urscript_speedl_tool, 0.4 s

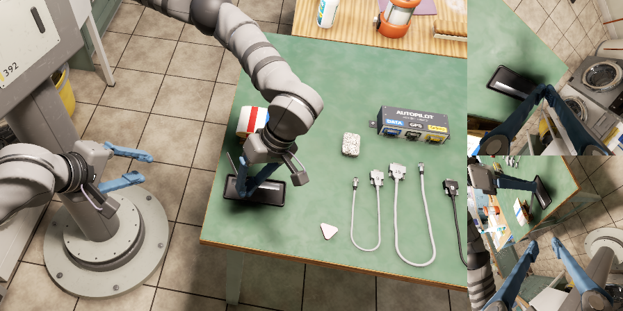R -174 694 443, 48 70 52, -39 71 -59, 30. L 41 791 451, -33 93 -14, -88 -36 -32, 0. Camera 882, 2 83 56, 100 -2 0

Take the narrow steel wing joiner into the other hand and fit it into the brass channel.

speedl(in_tool([-0.019, 0.001, -0.012, 0.00, 0.00, 0.00]), a=5) # right
rq_move(194) # right
speedl(in_tool([-0.069, -0.015, 0.024, 0.52, -0.16, 0.77]), a=5) # left
rq_move(255) # left
